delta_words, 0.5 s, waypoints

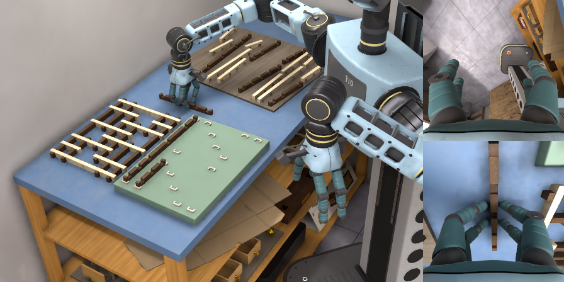R -147 1092 1680, 0 100 0, -56 0 -83, 20, tips 18 -18 131, 19 18 131, -19 18 131, -19 -18 131. L 166 825 913, 0 100 0, -30 0 96, 112, tips 19 65 131, 19 -65 131, -19 -65 131, -19 65 131. Base. Camera 1911, -3 60 80, 100 6 0

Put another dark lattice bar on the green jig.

R down 3 near 1 tipaway 0 close 9t500504500i500495500m500495500r500504500 L right 0i500500500m500500500r500500500 B500500500
